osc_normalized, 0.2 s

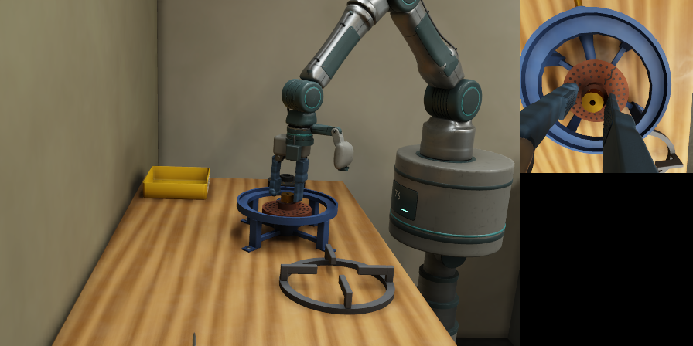R 572 188 109, 1 0 -100, -76 65 -1, 46. Camera 1029 1441 522, -27 -93 -26, -96 27 4

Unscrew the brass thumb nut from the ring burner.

[0.041, 0.028, 0.001, 0.012, 0.006, -0.649, -0.02]
